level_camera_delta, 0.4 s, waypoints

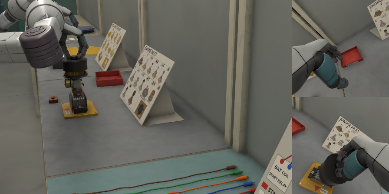R -340 360 1723, 0 100 0, 96 0 28, 26, tips 21 37 153, 33 82 154, 9 84 154. L -460 314 2150, 0 100 0, -95 0 -31, 70, tips 21 -13 153, 34 -103 155, 9 -103 154. Base. Camera 628, -1 31 95, 100 3 0

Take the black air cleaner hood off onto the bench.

R517460449500500500485t503527491i498487497m500487496 L500500500500500500501t500500500i500500500m500500500 B500500500
